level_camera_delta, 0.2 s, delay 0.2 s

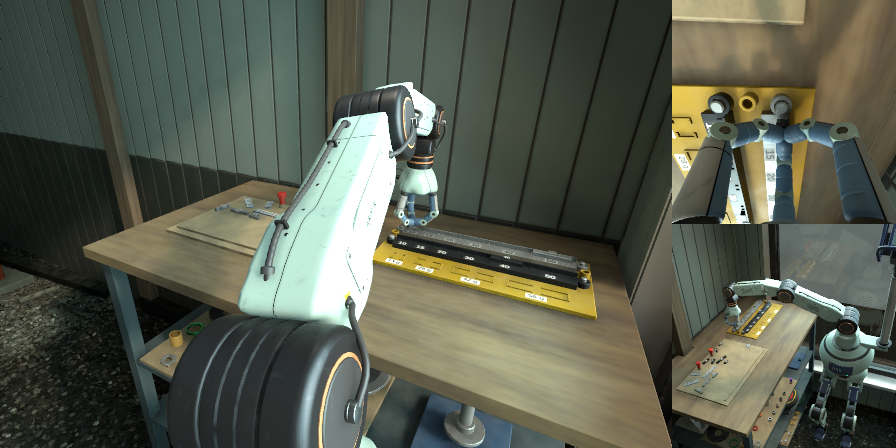R 194 377 867, -1 100 2, 84 0 54, 0, tips 0 -8 132, 7 4 132, -5 3 132. Base. Camera 414, 0 40 92, 100 0 0

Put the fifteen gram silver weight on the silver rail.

R422480543515451512511t500490500i508504500m490505500 B500500500
